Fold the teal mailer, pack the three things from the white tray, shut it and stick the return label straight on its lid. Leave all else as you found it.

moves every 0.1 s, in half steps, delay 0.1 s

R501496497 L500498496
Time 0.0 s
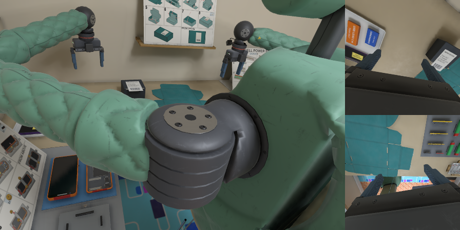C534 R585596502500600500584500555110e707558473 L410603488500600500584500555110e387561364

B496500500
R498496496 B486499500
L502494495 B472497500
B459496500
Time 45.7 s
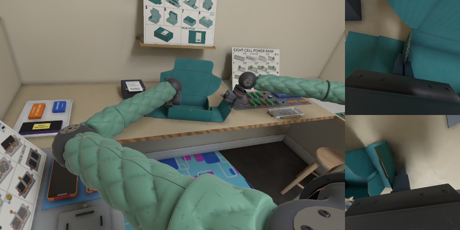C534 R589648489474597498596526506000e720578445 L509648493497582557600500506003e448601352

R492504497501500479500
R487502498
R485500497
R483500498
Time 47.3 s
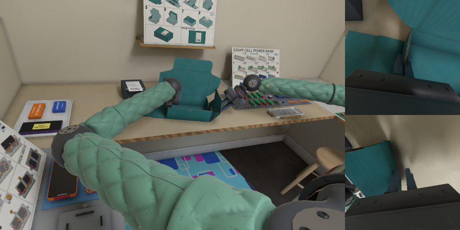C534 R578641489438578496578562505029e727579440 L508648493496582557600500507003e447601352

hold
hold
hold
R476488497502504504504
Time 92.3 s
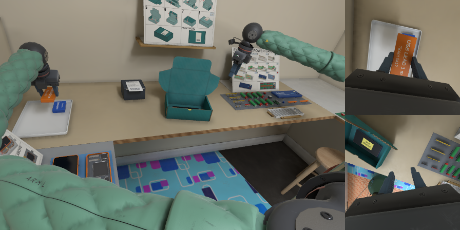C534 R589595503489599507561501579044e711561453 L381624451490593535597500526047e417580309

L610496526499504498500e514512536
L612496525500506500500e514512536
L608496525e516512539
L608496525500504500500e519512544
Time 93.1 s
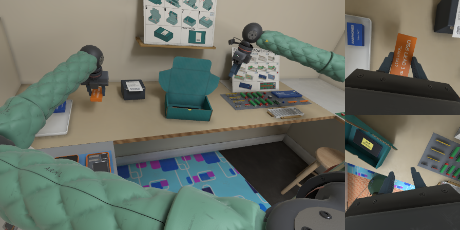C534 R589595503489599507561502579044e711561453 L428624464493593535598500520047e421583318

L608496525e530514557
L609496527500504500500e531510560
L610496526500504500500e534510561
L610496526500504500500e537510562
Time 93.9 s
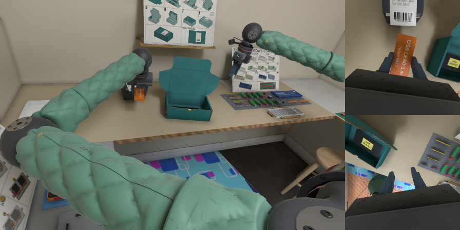C534 R589595503489599507561502579044e711561453 L475624476496593536599499514047e432586338

L610494526500504500500e551506568
L610494526502504499500e554504569
L608494525502504499500
L610496524500504500500
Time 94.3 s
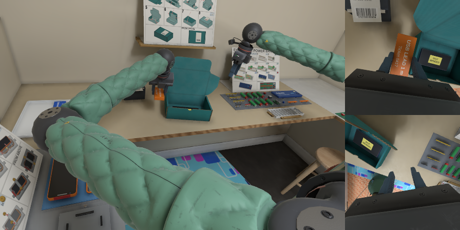C534 R589595503489599507561502579044e711561453 L499623482496593536599500511047e442586351

L610500524500504500500
L601508524500504500500
L566540515502504499500e549524538
L537572506e533538516
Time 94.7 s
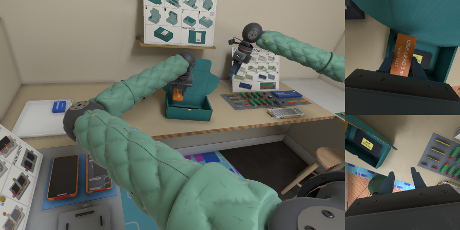C534 R589595503489599507561502579044e710561453 L519624487497593536600500508047e454588363

L509580500
L501570497
L498546496
L500524496
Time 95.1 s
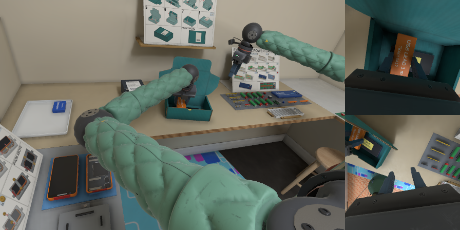C534 R588595503489599507561501579044e710561453 L527639489498593536600499507047e457596364

L501510497
L501510497
L499506498
L498500496500500500510
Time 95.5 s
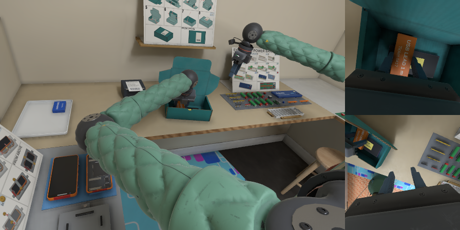C534 R589595503489599507561501579044e711561453 L527645489498593536600499507047e458598363

L498500496500500500509
hold
hold
L499496498
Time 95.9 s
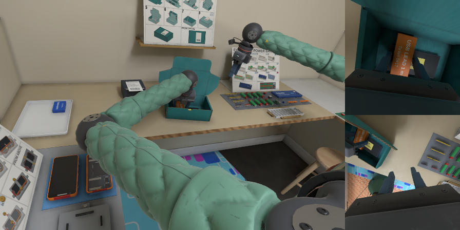C534 R589595503489599507561501579044e710561453 L527646489498593536600500507056e458598363

hold
hold
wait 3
L499462498
L496428497e501468515
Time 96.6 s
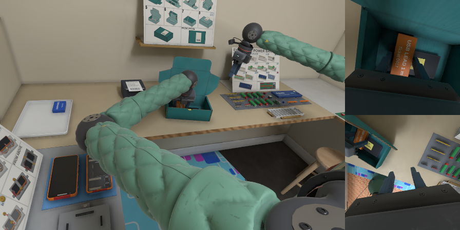C534 R589595503489599507561501579044e710561453 L527645489498593536600500507056e458598363

L486404494e492456511
L468410490498498501504e486458503
L432436486497496499500e471468484
L403472478497496499500
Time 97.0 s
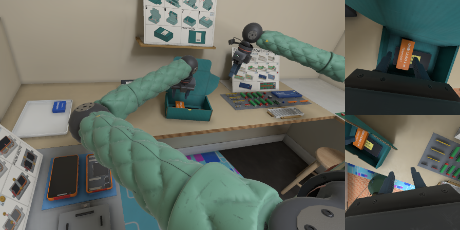C534 R589595503489599507561502579044e710561453 L522627488497593536600500508056e454590364

L386492476497494499500
L389496477497494499500
L389494477496496500500
L388494475496496500500e467494463
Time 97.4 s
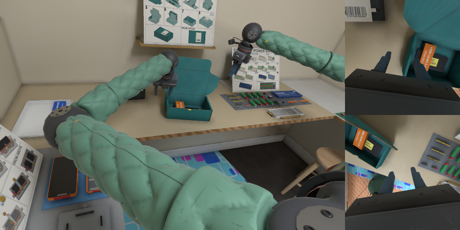C534 R588595503489599507561501579044e710561453 L501625484497594534599499512060e444588354

L388494475497494499500e469494462
L390494476497494499500e473494466
L388494475496494500500e477494469
L389494477497496499500e480494474
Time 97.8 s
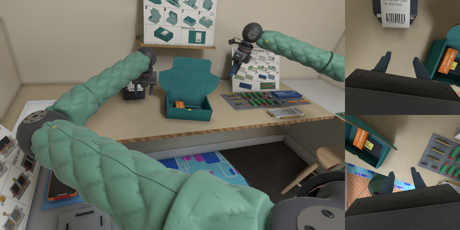C534 R589595503489599507561501579044e711561453 L474625479496595531599499516060e436585344

L390496476497496499500
L388496475496494500500
L390494476496494500500
L390494476497494499500
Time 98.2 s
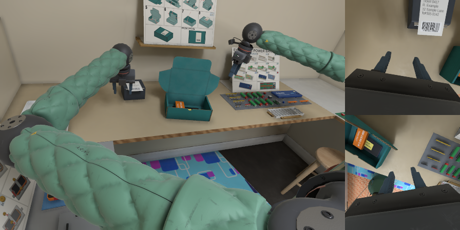C534 R589595503489599507561501579044e711561453 L450624474495596527598499519060e430584335

L388494475497494499500e490490485
L389496477497496499500e493486490
L389494477498496501500
L388494475496494502500
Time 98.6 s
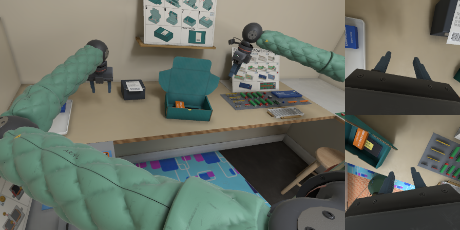C534 R589595503489599507561501579044e711561453 L425624470495597525597499523060e426581329

L390492476496494500500
L390494476497494499500
L390496476498496501500e506488515
L390500476498494501500e508486525
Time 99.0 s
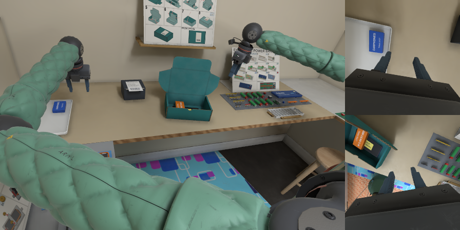C534 R589595503489599507561501579044e711561453 L402624465495597522596499527060e424579327

L399520478496494500500
L418548482496494500500
L450562486497494499500
L482560491498496501500
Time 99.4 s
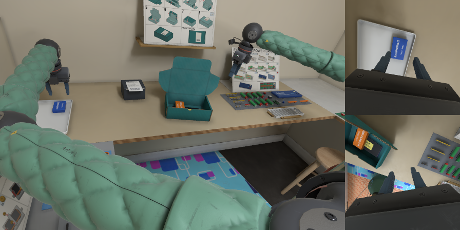C534 R589595503489599507561501579044e711561453 L381630461495598519595499531060e425578329

L498540496
L501516497
hold
hold
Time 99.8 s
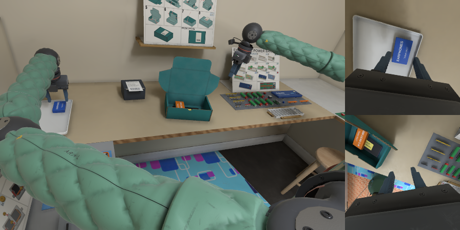C534 R588595503489599507561501579044e711561453 L380638461494598518595500532060e427582330

hold
hold
L497518499
L496538500
L496542502499500498500
